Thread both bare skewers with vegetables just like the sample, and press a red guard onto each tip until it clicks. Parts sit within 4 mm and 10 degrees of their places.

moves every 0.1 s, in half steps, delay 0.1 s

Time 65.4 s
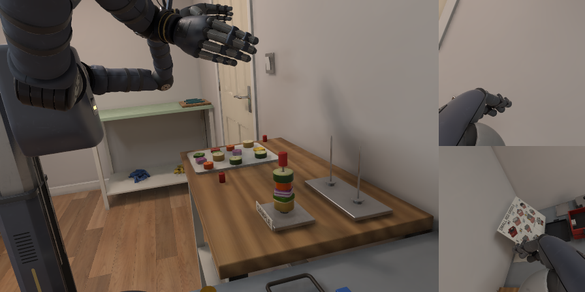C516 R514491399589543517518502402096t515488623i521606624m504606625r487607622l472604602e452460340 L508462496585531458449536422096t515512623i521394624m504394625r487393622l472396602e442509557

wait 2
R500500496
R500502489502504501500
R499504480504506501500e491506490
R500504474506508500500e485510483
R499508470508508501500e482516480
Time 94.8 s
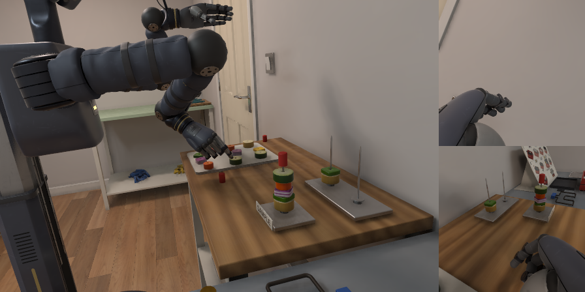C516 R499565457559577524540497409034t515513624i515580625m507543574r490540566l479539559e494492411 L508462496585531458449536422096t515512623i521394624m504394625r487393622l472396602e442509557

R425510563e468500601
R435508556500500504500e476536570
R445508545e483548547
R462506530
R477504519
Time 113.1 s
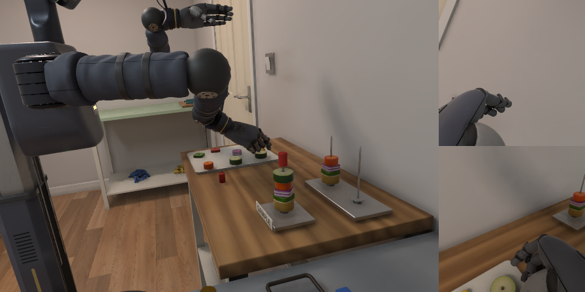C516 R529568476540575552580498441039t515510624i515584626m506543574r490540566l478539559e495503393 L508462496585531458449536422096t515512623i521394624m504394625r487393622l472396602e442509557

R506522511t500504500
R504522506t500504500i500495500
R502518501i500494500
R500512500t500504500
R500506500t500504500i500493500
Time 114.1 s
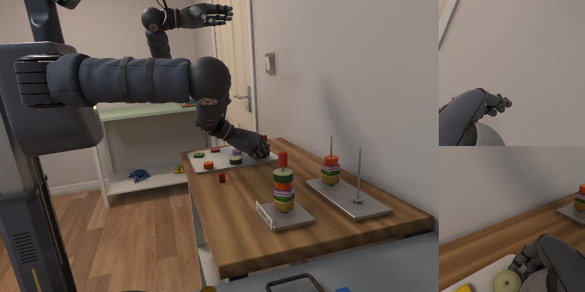C516 R531574478540576551580497441024t515518625i515571626m506543574r490540566l478539559e495507396 L508462496585531458449536422096t515512623i521394624m504394625r487393622l472396602e442509557

R502456494t501513498i502488497
R515444469i501489498m500500497r500500497
R528440440m500500497r500500497l501500498e491454432
R538446422m500500497l501501498e485456419
R543454414m500500497r500500497l500500498e479466414
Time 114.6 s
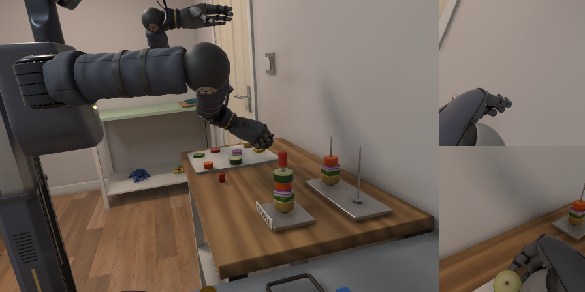C516 R534562471541576551580497441022t515520624i515570625m506543570r490540562l479539556e494499387 L508462497585531458449536422096t515512623i521394624m504394625r487393622l472396602e442509557

R544458412m500500497l500500498e472472409
R543460414m500500497r500501497l500500498e467478411
R543460414e464484419
R543458414502500501500m500501497r500501498l500501498e461484426
R544458412e458486432
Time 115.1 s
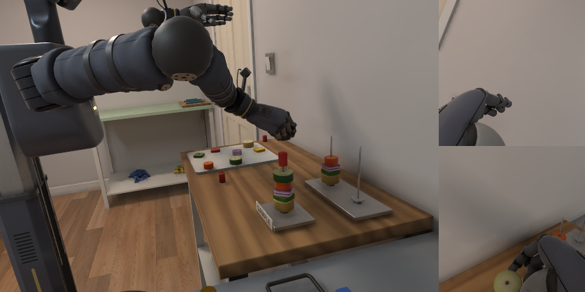C516 R546551447540576551581497441022t515520624i515569625m506543565r490541558l479540553e486492364 L508462496585531458449536422096t515512623i521394624m504394625r487393622l472396602e442509557

R544462412e458492438
R544466412m500501499r499501499l500501499e460496445
R544470412e460498449
R539480419e466500461
R535490430
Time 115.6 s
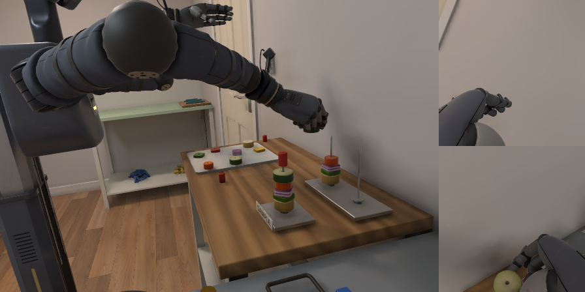C516 R559540423540575552581498441023t515520624i515569625m506545563r490542556l478541551e475490347 L508462496585531458449536422096t515512623i521394624m504394625r487393622l472396602e442509557

R524498451
R516502472
R507502488
hold
hold
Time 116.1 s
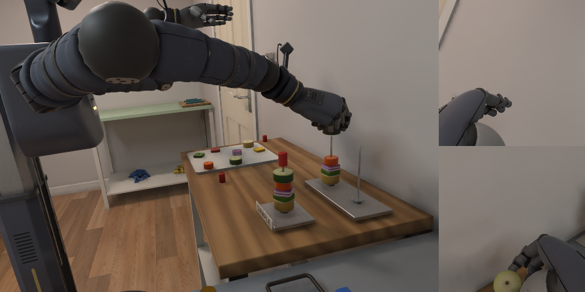C516 R565540411540575552581498441023t515520624i515569625m506545563r490542556l478542551e471491342 L508462496585531458449536422096t515512623i521394624m504394625r487393622l472396602e442509557

hold
R499506502
R501514503
R501518503
R500520500
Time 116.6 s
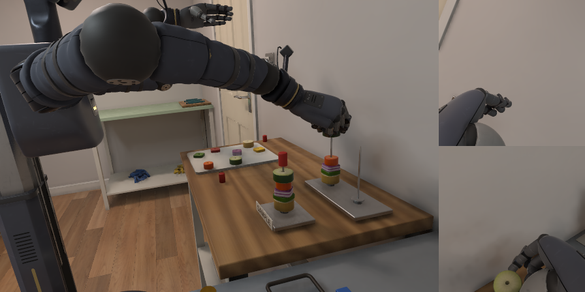C516 R565542411540575552581498441023t515520624i515569625m506545563r490542556l478542551e471492343 L508462496585531458449536422096t515512623i521394624m504394625r487393622l472396602e442509557

R500530500
R500540500
R500542500
R500538500
R500526500
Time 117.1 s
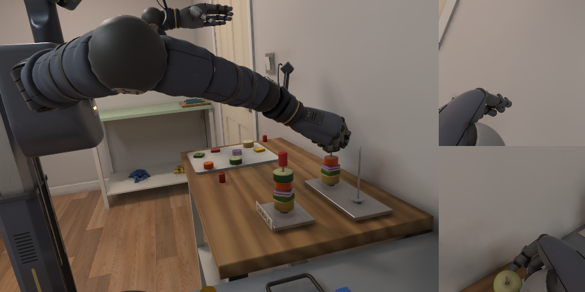C516 R565551411540575552581498441023t515520624i515570625m506545563r490542556l478542551e472495344 L508462496585531458449536422096t515512623i521394624m504394625r487393622l472396602e442509557

R500514500
R497506501
hold
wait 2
R500500500t501506499i501494499
R500502500t500501500i500499500
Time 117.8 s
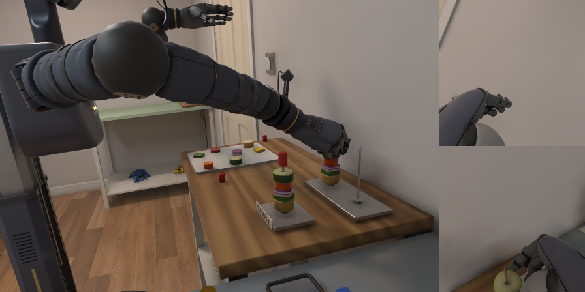C516 R565554411540575552581498441023t515520624i515570625m506545563r490542556l478542551e473496344 L508462496585531458449536422096t515512623i521394624m504394625r487393622l472396602e442509557

Rt500498500i500502500
R499498497t500497500i500503500
R492482488t500496500i500503500
R481462482t500493500i500509500m500499503r500499502l500499501
R470440490500502500500t500493500i500511500m500499506r501497503l501497503e475482477
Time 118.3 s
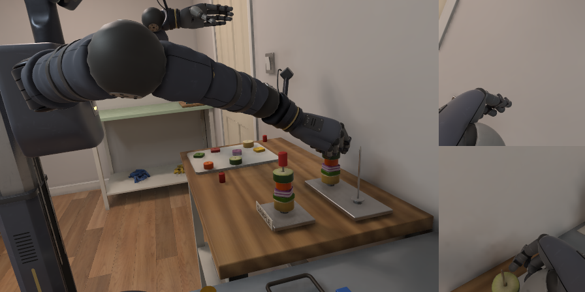C516 R564552410540575552581498441029t515516624i515574626m506545563r490542556l478542551e472496343 L508462496585531458449536422096t515512623i521394624m504394625r487393622l472396602e442509557

R461426510500504500500r500499506l501498505e482474486
R462438547499506502500t500498500m500500506
R465458581497508503500m500500505r500500503l500500502
R469474600497508503500m500499505r500500502l500500502
R466488601497508501500r500500502
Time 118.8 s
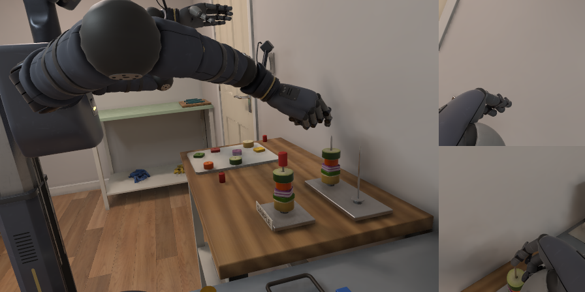C516 R554537421542576549577498436039t515510624i515584626m506544572r490540562l478539556e471490343 L508462496585531458449536422096t515512623i521394624m504394625r487393622l472396602e442509557

R464496600499510502500r500500502e554474580
R464498600499510502500r500500502l501500502e552472590
R464500602497508501500r500500502
R464502602497508503500
R464504600499508504500l500500501
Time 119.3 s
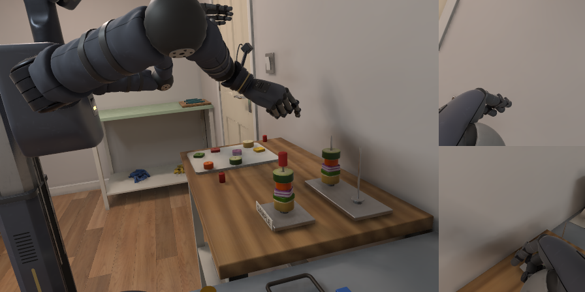C516 R544536448545578544571498430039t515510624i515584626m506543574r490540565l479539559e486484366 L508462496585531458449536422096t515512623i521394624m504394625r487393622l472396602e442509557

R465510598499508502500
R465520598499508502500
R466532596497508501500e516510616
R467542592497508501500
R469548589499508502500
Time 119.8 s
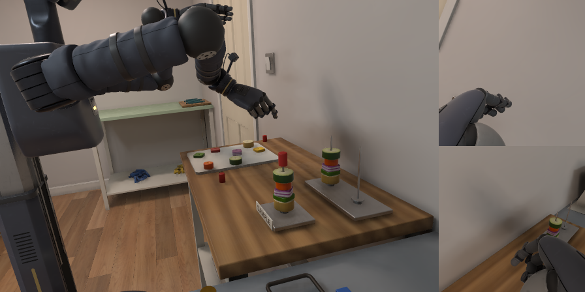C516 R535542475547579538565498424039t515510624i515584626m506543574r490540566l479539559e494484396 L508462496585531458449536422096t515512623i521394624m504394625r487393622l472396602e442509557

R470554585499508502500
R472556581499508502500
R470558581499508502500
R470556581497508501500
R473550573497508501500e469560582 Le501500498
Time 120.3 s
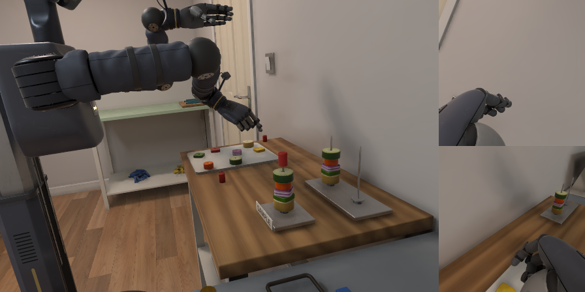C516 R527557498548581533559498419039t515510624i515584626m506543574r490540566l479539559e491495425 L508462496585531458449536422096t515512623i521394624m504394625r487393622l472396602e442509557

R477544562499506502500e471572562
R485532542e478556539
R490518524500502500500e483530526
R496506509e492512510
hold
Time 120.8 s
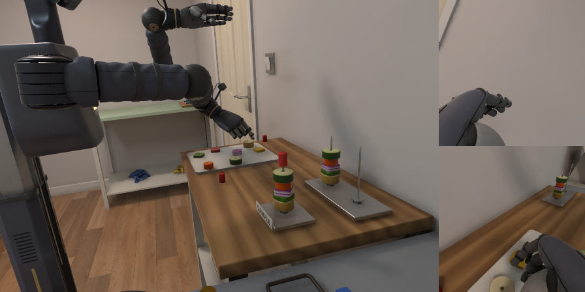C516 R522566511549582530555498417039t515510624i515584626m506543574r490540566l479539559e484509441 L508462496585531458449536422096t515512623i521394624m504394625r487393622l472396602e442509557

R500500500
hold
R500502500t500504500i500497500
R506510502t500505500i500496500e498516499
R509522506i500495500e494530504
R509524506t500504500i500495500e492534503
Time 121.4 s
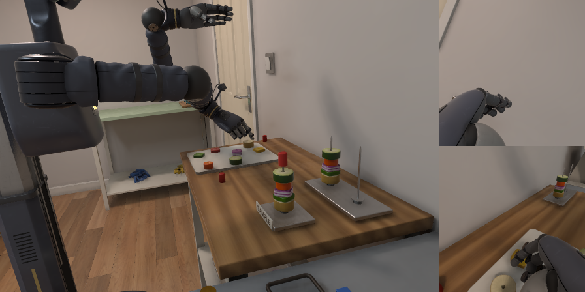C516 R523567512549582530555498417035t515513624i515581626m506543574r490540566l479539559e484511442 L508462496585531458449536422096t515512623i521394624m504394625r487393622l472396602e442509557

R506522502t500504500i500495500e494530500
R502518501i500494500e495522502
R500514500t500504500i500494500e496518500
R500508500t500504500i500494500
Rt500504500i500494500
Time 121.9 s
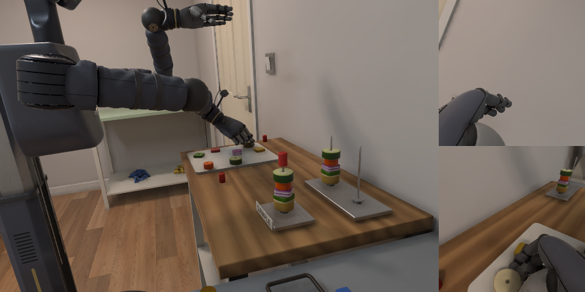C516 R524573512549582530555498417026t515518624i515574626m506543574r490540566l479539559e482519442 L508462496585531458449536422096t515512623i521394624m504394625r487393622l472396602e442509557

Rt500502500i500496499
Rt500506499i501492498m500500498r500500498l500500499
R500498500t501511498i502489497m500500497r500500497l501500497
R501478498t501512498m500500497
R503456493t500513498i501489498m500500497r500500497l501501497
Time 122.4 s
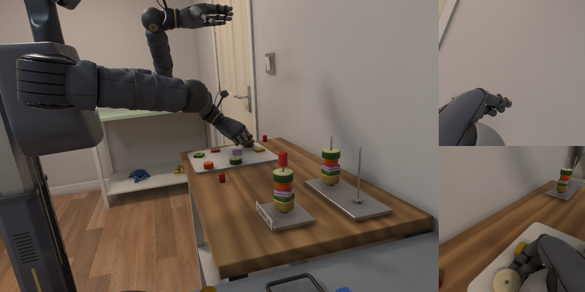C516 R524573512549582530555498417023t515519624i515571625m506543572r490540564l479539558e482519442 L508462496585531458449536422096t515512623i521394624m504394625r487393622l472396602e442509557

R513446467500504500500t501512498m500500497r500500497l501501497
R523448436500506500500m500500497
R532456416500508500500i501488498m500500497r500500497l500500498e539454429
R534466406500510500500e535438428
R534470406500510500500m500500497r500501497l500500498e529448423
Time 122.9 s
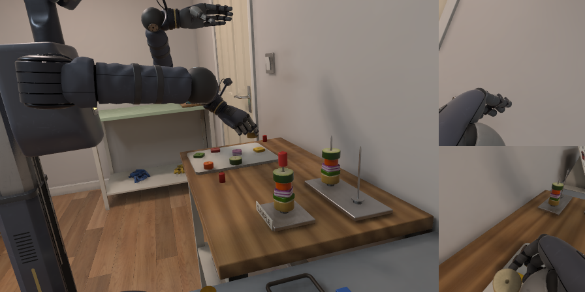C516 R529561500550582528552498415023t515519624i515571625m506543567r490540560l479540554e489510431 L508462496585531458449536422096t515512623i521394624m504394625r487393622l472396602e442509557

R534470406499510502500
R534470406499510502500e516462422 Le500502500
R535470406500510500500m500501498r499501499l500501499e510454426
R535470406500510500500
R534472406499510502500
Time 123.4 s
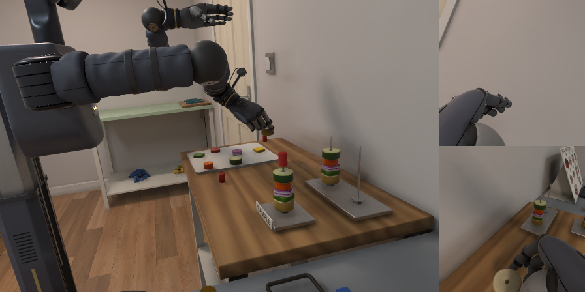C516 R538552474553582524544498410023t515519624i514571626m506543564r490541557l479540552e495497409 L508462496585531458449536422096t515512623i521394624m504394625r487393622l472396602e443510557

R534470406499510502500m500501499r500501499l500501499
R535470406500510500500
R535470406498510499500
R534470406498510499500
R533470408500510500500
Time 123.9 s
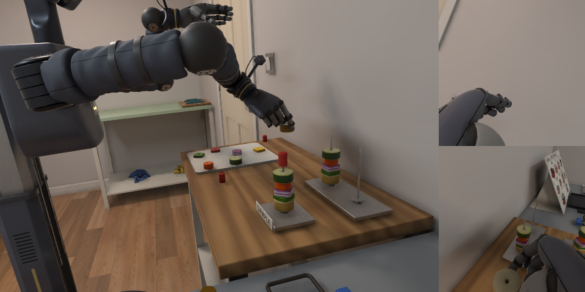C516 R548544447554582519535498406024t515519624i514571626m506545563r490542556l478542551e494492387 L508462496585531458449536422096t515512623i521394624m504394625r487393622l472396602e442510557

R534472406500510500500
R534470406500510500500
R534472406500510500500
R535478406498510499500
R536486405498510499500
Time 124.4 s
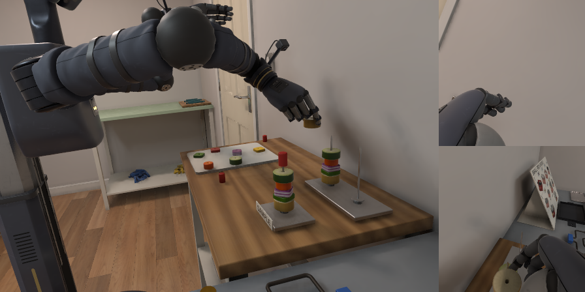C516 R557536421555582514526498404024t515519624i514571626m506545563r490542556l478542551e488489368 L508462496585531458449536422096t515512623i521394624m504394625r487393622l472396602e442510557

R535498402500510500500
R534506404500510500500
R530516415500508500500
R524520430500508500500e484506474
R517516453e491502486
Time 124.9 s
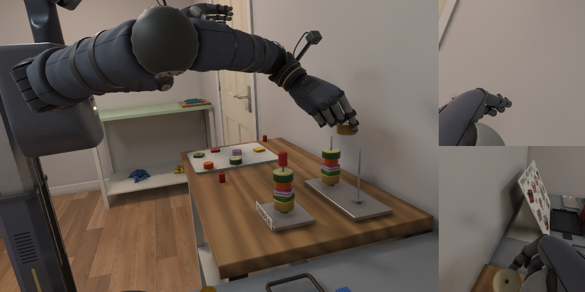C516 R567536394556582509518498402024t515519624i514571626m506545562r490542556l478542551e482491356 L508462496585531458449536422096t515512623i521394624m504394625r487393622l472396602e443510557

R510508474499504497500
R503504488
hold
R500500500
hold
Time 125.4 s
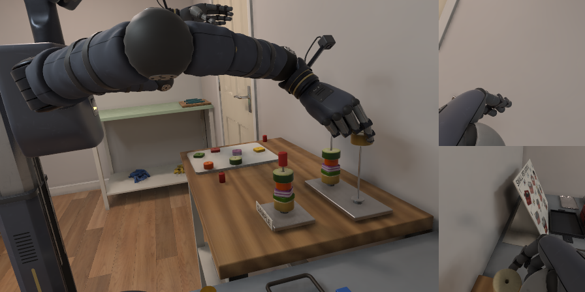C516 R569539387557582506515498401024t515519624i514571626m506545562r490542556l478542551e481491354 L508462496585531458449536422096t515512623i521394624m504394625r487393622l472396602e442510557

R499500502
R499506504
R497514503
R497518501t500512498i502488497r500501500
R500522500
R500534500
